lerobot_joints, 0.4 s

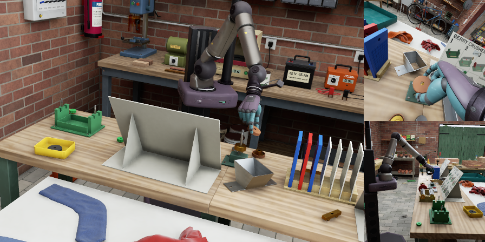R joints -37 30 -26 102 -41 21 94, 617 96 155, 20 13 -97, 79 -61 8, 33, tips 15 13 125, 15 77 125, 6 45 63, -10 42 56, -22 42 51. Torso joints 697. Base. Camera 1991 -454 733, -91 17 -37, 15 98 9
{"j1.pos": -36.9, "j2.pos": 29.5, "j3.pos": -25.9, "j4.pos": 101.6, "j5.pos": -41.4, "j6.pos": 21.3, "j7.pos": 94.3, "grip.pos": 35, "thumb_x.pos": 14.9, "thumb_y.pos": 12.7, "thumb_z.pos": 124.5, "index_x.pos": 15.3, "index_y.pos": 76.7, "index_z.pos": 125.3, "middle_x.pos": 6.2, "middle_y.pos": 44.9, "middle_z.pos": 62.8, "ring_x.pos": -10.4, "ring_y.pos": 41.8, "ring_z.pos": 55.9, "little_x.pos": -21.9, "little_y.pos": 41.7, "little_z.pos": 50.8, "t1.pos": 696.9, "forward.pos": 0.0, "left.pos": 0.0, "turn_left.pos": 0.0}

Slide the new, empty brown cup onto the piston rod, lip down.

{"j1.pos": -31.5, "j2.pos": 24.9, "j3.pos": -29.7, "j4.pos": 109.8, "j5.pos": -37.6, "j6.pos": 3.2, "j7.pos": 100.9, "grip.pos": 18, "thumb_x.pos": 15.3, "thumb_y.pos": 25.0, "thumb_z.pos": 123.3, "index_x.pos": 16.4, "index_y.pos": 65.1, "index_z.pos": 123.3, "middle_x.pos": 6.2, "middle_y.pos": 44.9, "middle_z.pos": 62.7, "ring_x.pos": -10.6, "ring_y.pos": 42.0, "ring_z.pos": 55.7, "little_x.pos": -21.4, "little_y.pos": 41.7, "little_z.pos": 50.7, "t1.pos": 696.9, "forward.pos": 0.2, "left.pos": 0.0, "turn_left.pos": 0.0}
